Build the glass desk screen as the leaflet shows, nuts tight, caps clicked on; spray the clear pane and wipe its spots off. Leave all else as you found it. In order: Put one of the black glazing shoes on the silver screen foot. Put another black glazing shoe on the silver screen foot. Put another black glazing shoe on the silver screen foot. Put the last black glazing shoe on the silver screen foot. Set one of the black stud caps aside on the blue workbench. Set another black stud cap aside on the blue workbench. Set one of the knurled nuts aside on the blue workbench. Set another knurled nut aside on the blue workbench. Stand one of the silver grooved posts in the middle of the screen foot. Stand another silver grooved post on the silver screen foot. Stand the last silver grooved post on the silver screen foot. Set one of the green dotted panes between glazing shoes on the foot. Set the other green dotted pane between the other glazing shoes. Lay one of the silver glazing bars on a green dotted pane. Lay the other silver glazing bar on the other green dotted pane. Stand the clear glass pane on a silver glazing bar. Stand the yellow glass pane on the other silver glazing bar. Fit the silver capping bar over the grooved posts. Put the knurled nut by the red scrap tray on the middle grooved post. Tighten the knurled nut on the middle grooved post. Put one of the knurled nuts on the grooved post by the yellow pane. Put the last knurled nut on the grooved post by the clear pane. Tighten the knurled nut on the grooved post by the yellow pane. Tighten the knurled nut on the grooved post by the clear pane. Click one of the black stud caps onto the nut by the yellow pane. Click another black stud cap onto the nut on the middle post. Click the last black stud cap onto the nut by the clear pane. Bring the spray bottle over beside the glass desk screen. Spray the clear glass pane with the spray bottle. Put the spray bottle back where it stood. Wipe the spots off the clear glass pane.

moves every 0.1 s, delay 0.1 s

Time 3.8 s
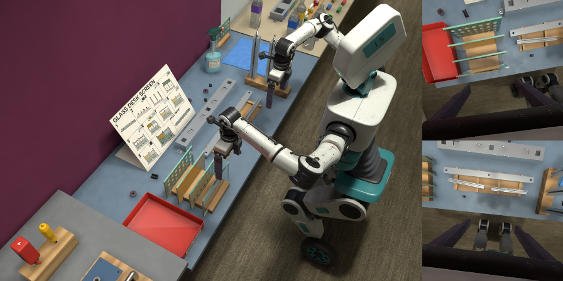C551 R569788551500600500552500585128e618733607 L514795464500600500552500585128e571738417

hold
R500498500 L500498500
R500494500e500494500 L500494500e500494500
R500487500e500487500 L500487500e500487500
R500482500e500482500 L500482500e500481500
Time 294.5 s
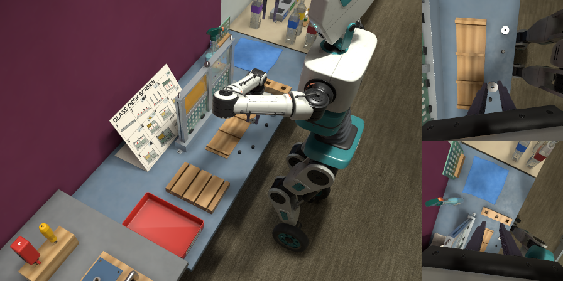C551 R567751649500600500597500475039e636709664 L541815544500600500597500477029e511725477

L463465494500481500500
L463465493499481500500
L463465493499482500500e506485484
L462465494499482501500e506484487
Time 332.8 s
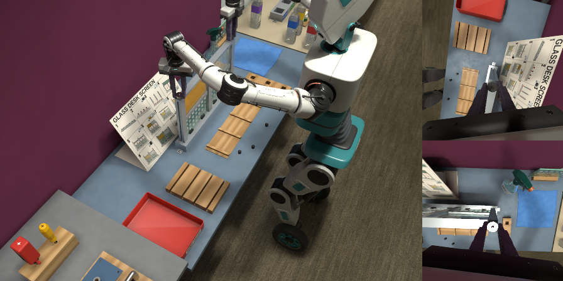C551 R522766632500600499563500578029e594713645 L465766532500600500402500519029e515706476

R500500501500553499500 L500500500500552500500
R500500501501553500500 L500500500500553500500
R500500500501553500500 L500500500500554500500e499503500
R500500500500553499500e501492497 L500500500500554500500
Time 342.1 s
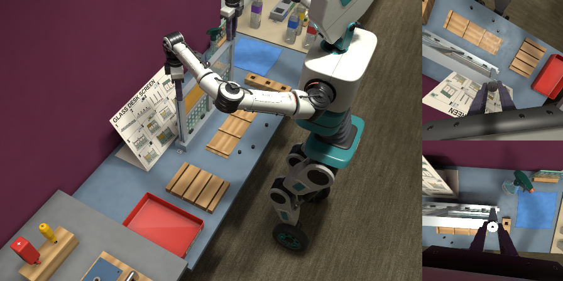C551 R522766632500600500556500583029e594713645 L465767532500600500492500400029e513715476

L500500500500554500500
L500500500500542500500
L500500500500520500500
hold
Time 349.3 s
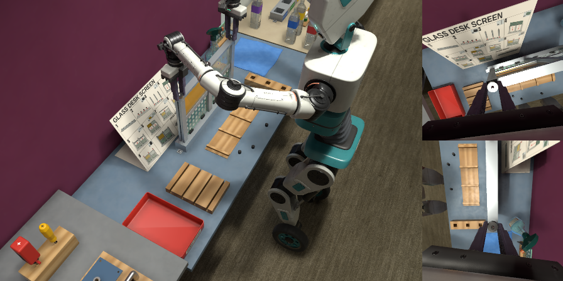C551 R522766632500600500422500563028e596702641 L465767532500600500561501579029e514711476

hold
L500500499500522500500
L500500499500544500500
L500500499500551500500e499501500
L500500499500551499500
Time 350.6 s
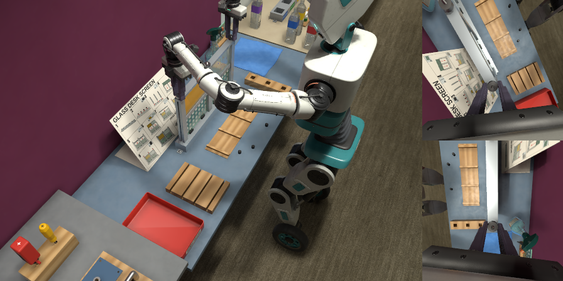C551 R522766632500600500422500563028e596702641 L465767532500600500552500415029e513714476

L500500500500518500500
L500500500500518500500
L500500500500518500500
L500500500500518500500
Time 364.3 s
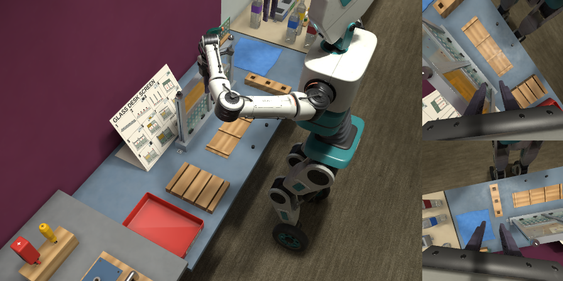C551 R567751649500600500425500434039e638704662 L502780543500600500551500414038e513720469

L537536497
L537536494
L537535491
L537534488
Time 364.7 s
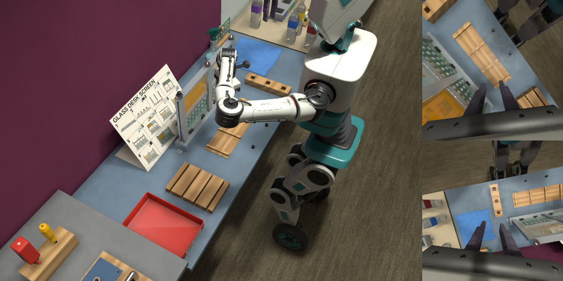C551 R567751649500600500425500434039e638704662 L518796541499600500551500414038e513726466

L536534486
L535534484e501513493
L535534483e501513497
L535535484
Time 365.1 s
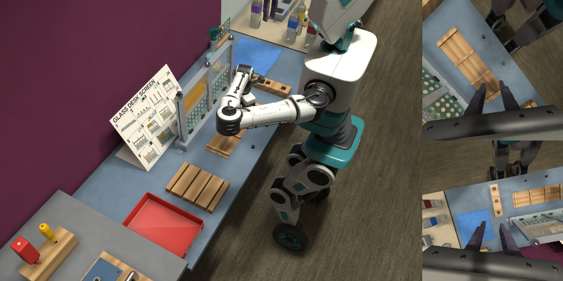C551 R567751649500600500425500434039e638704662 L534811535499600500551501414038e513732464

L532538486
L525540489
L514540493
L506535497
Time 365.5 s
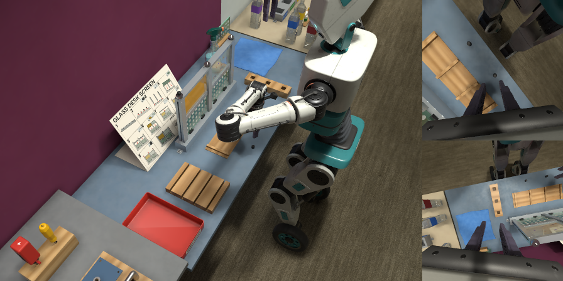C551 R567751649500600500425500434039e638704662 L546828529500600500551500414038e513742465

L502524498
L500513500
L500505500
L500501500
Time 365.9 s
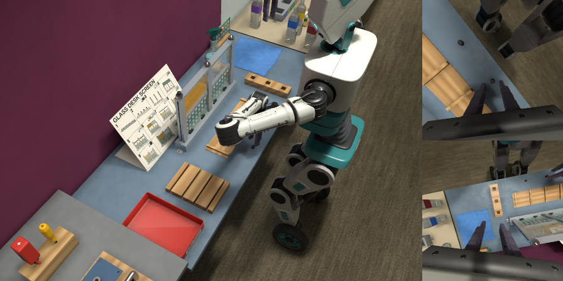C551 R567751649500600500425500434039e638704662 L547837529500600500551500414038e514746466

hold
hold
L500504500
L500510500
L500517500
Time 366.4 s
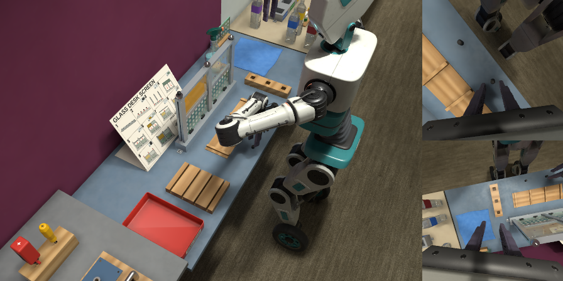C551 R567751649500600500425500434039e638704662 L547838529500600500551500414038e514747465

L500521500
L501518500
L500512500e500503506
L500505500500500500500e499499504
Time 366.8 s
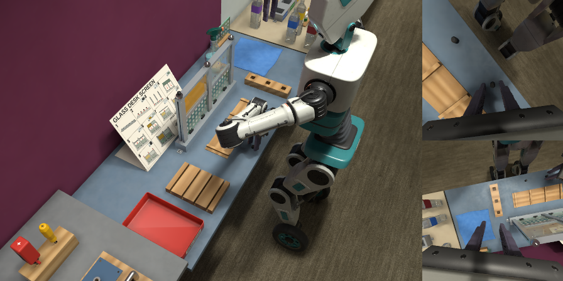C551 R567751649500600500425500434039e638704662 L547845529500600500551500414038e514751467

Le500500501
L500500500
L500500500500500500462
hold
L500500500
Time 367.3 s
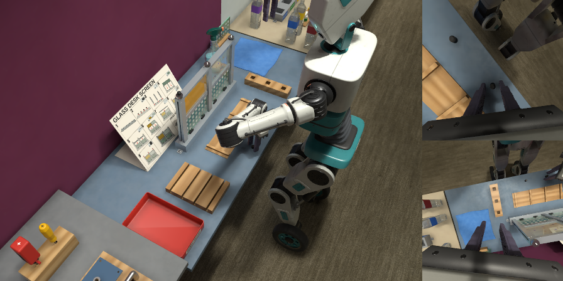C551 R567751649500600500425500434039e638704662 L547847529500600500551500414038e514751468

hold
hold
hold
hold
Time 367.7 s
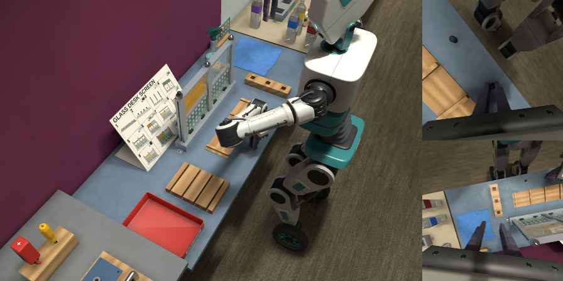C551 R567751649500600500425500434039e638704662 L547847529500600500551500414015e514751468

hold
L500493500
L500484500
L498471502
L496460504
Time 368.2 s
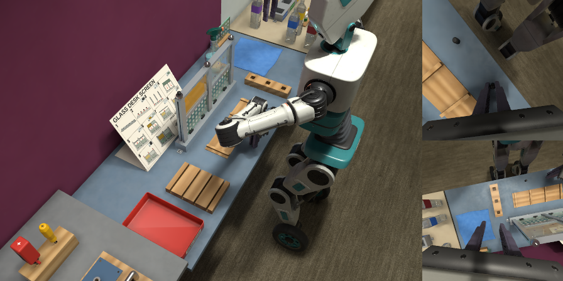C551 R567751649500600500425500434039e638704662 L547840529500600500551500414015e513747466

L490454510
L483453516
L478454522
L475457525e495474513
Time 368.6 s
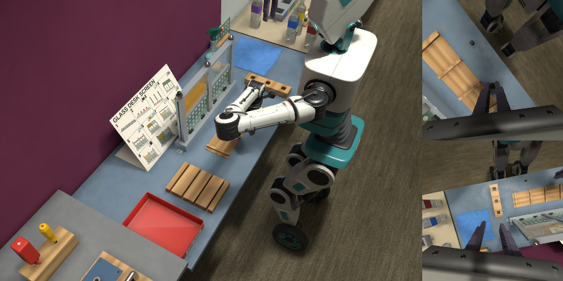C551 R567751649500600500425500434039e638704662 L540819536500600500551500414015e512737468

L474458526e497475516
L474458526e498477517
L474459526
L473458526
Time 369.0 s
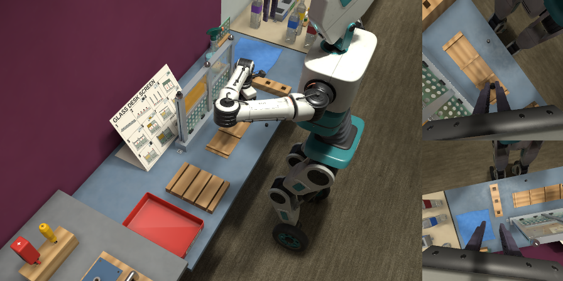C551 R567751649500600500425500434039e638704662 L529801547500600500551500414015e511727474

L473458526
L474459526
L474459526
L474458526
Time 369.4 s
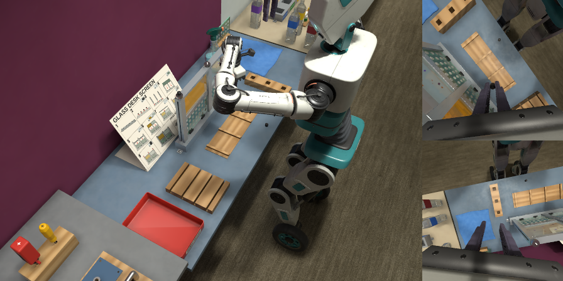C551 R567751649500600500425500434039e638704662 L517782558500600500551500414015e511719484

L474458526e505479527
L474459526e507478529
L473459525
L473459526
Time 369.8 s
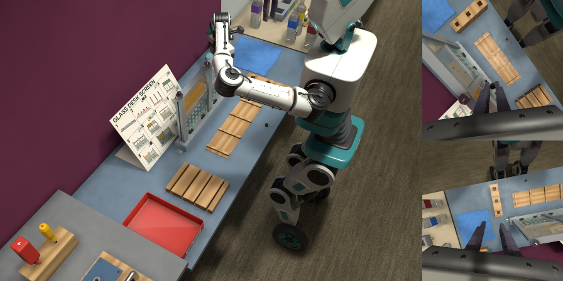C551 R567751649500600500425500434039e638704662 L506764570501600500551499414015e514711497

L472459526
L473464526
L479489521
L485516514
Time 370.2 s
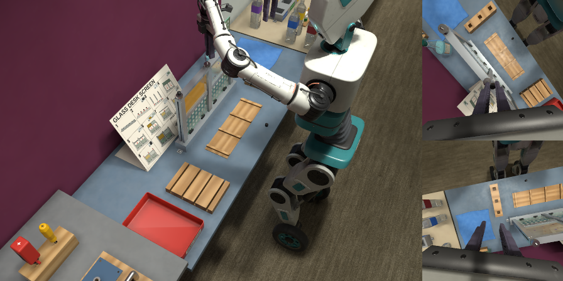C551 R567751649500600500425500434039e638704662 L496750580501600500551499414015e519706510

L491524506
L497519502
L499510500e497502497
Le500498498
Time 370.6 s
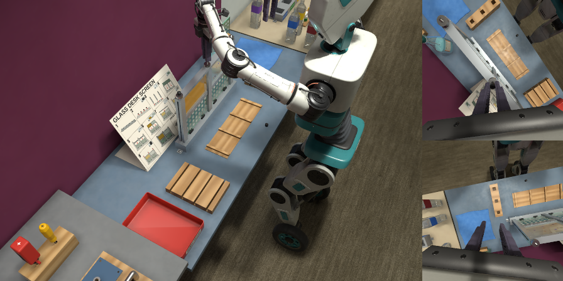C551 R567751649500600500425500434039e638704662 L493759582500600500551500414015e519709514

hold
hold
hold
L501502500
L501504500
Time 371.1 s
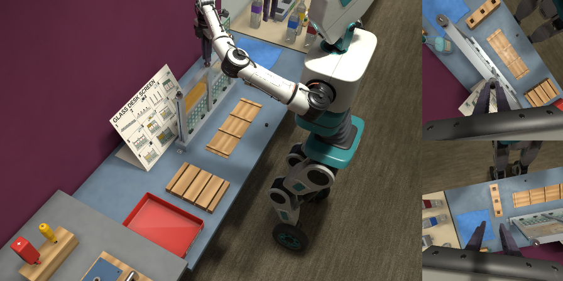C551 R567751649500600500425500434039e638704662 L493759582500600500551500414015e519709514

L500505500
L500505500
L500505500
L500504500
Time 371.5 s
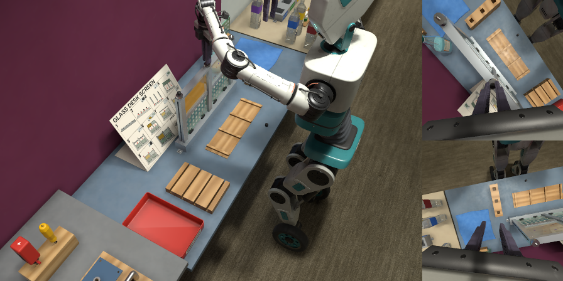C551 R567751649500600500425500434039e638704662 L493761582500600500551500414015e519710513

L500504500
L500505500
L500505500
L500506500
